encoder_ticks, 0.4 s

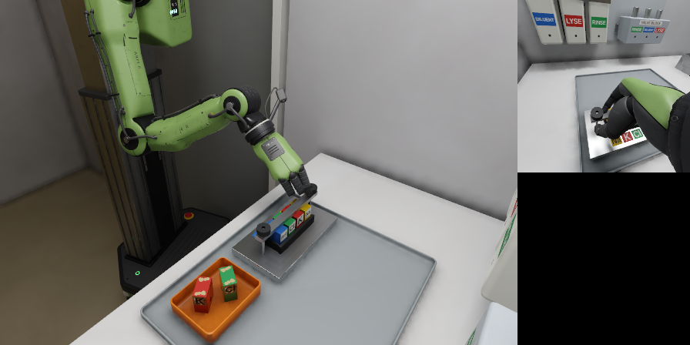R joints 10 13 111 -78 61, 565 -239 94, 36 32 -88, 66 -75 0, 15, tips 15 25 124, 15 66 125, 6 43 74, -10 41 66. Torso joints 716. Camera 709 -832 537, -32 76 -56, 92 39 0
2165,2201,3308,1166,2743,15,15,25,124,15,66,125,6,43,74,-10,41,66,716

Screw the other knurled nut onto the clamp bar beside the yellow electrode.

2179,2192,3284,1189,2742,15,15,25,124,15,65,124,6,43,74,-10,41,65,716
